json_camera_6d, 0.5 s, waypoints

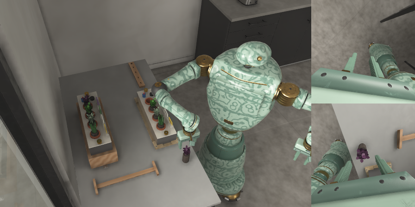R 172 228 1562, -1 68 73, -95 23 -23, 70. L 711 277 1390, 1 69 73, -84 -39 38, 38. Base. Camera 1438, 0 -69 -72
{"right": {"position": [0.172, 0.228, 1.562], "rotation": [0.327, 0.693, -0.643, -0.945, 0.233, -0.230], "gripper": 0.070}, "left": {"position": [0.711, 0.277, 1.390], "rotation": [-0.545, 0.612, -0.573, -0.839, -0.391, 0.379], "gripper": 0.038}, "base": [0.000, 0.000, 0.000]}

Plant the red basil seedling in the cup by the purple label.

{"right": {"position": [0.176, 0.292, 1.622], "rotation": [0.327, 0.687, -0.649, -0.945, 0.231, -0.231], "gripper": 0.070}, "left": {"position": [0.711, 0.277, 1.390], "rotation": [-0.544, 0.612, -0.573, -0.839, -0.391, 0.378], "gripper": 0.038}, "base": [0.000, 0.000, 0.000]}
